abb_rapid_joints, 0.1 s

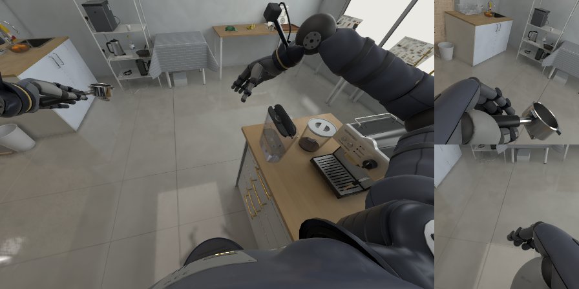R joints 91 66 -70 111 94 -68 71, 521 -201 390, -10 63 -77, 96 -13 -23, 96, tips 15 -12 123, 21 106 124, 4 106 125, -13 107 122, -28 104 102. L joints 49 50 -21 121 38 -89 98, 592 275 410, 57 -50 -65, -68 -73 -3, 11, tips 14 -36 126, 23 -65 125, 4 -58 122, -12 -75 122, -27 -77 109. Torso joints 844. Base. Head -15 51. Camera 123 -18 650, 61 -16 -78, -26 -97 0
T_ROB_R: MoveAbsJ [90.5,66.3,-70.2,111.0,94.0,-68.0,70.5], vmax, fine, tool0;
T_ROB_R: g_MoveTo 96.0;
T_ROB_R: Set_thumb [14.8,-12.2,122.7];
T_ROB_R: Set_index [20.9,106.0,124.1];
T_ROB_R: Set_middle [4.2,105.8,125.1];
T_ROB_R: Set_ring [-12.7,106.6,121.9];
T_ROB_R: Set_little [-28.0,104.0,102.4];
T_ROB_L: MoveAbsJ [49.3,49.7,-20.6,120.8,37.6,-88.7,98.3], vmax, fine, tool0;
T_ROB_L: g_MoveTo 10.6;
T_ROB_L: Set_thumb [14.4,-36.3,125.6];
T_ROB_L: Set_index [22.6,-65.3,125.3];
T_ROB_L: Set_middle [4.2,-58.4,122.4];
T_ROB_L: Set_ring [-12.4,-75.2,121.6];
T_ROB_L: Set_little [-27.3,-77.0,109.3];
Set_torso [843.8];
Set_base [0.0,0.0,0.0];
Set_head [-15.1,51.0];

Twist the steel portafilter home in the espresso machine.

T_ROB_R: MoveAbsJ [90.5,66.1,-70.2,110.7,94.0,-68.0,70.4], vmax, fine, tool0;
T_ROB_R: Set_index [20.8,106.1,124.3];
T_ROB_R: Set_middle [4.2,106.0,125.1];
T_ROB_R: Set_ring [-12.7,106.8,121.8];
T_ROB_R: Set_little [-27.5,103.3,103.1];
T_ROB_L: MoveAbsJ [49.3,49.6,-20.6,120.6,37.6,-88.4,98.2], vmax, fine, tool0;
T_ROB_L: g_MoveTo 0.0;
T_ROB_L: Set_thumb [18.5,-64.3,114.7];
T_ROB_L: Set_index [21.8,-50.8,121.1];
T_ROB_L: Set_middle [4.6,-48.9,117.4];
T_ROB_L: Set_ring [-12.5,-75.1,121.7];
T_ROB_L: Set_little [-27.3,-76.9,109.3];
Set_base [53.2,0.0,0.2];
Set_head [-14.9,51.0];
